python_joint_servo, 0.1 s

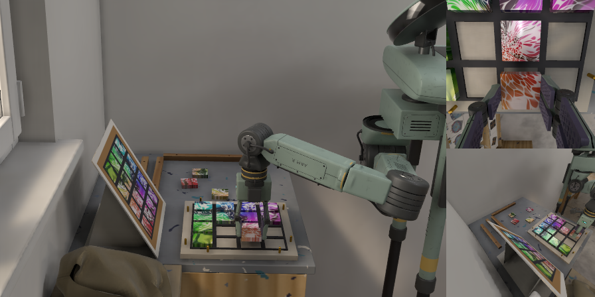R joints -87 98 76 117 76 99 58, 596 196 61, 0 0 -100, -100 -1 0, 49. Torso joints 544. Base. Camera 707 1609 847, -2 -93 -37, -100 1 3
arm.servo_j([-1.524, 1.715, 1.320, 2.039, 1.325, 1.726, 1.012])
arm.gripper.move(0.049)
torso.move(0.544)
base.move(0.000, 0.000, 0.000)

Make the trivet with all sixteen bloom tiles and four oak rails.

arm.servo_j([-1.525, 1.701, 1.342, 2.052, 1.347, 1.711, 1.006])
arm.gripper.move(0.040)
